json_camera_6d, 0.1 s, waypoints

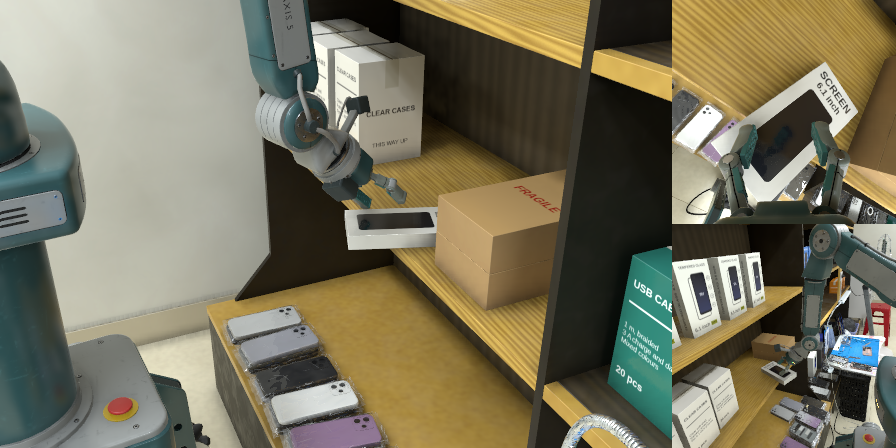R 64 -34 1018, 59 46 66, 78 -10 -62, 48. Camera 488, -1 -89 -46
{"arm": {"position": [0.064, -0.034, 1.018], "rotation": [0.218, -0.880, 0.423, 0.780, -0.104, -0.617], "gripper": 0.048}}

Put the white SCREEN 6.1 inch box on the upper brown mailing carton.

{"arm": {"position": [0.044, -0.035, 1.016], "rotation": [0.148, -0.857, 0.493, 0.714, -0.252, -0.653], "gripper": 0.048}}
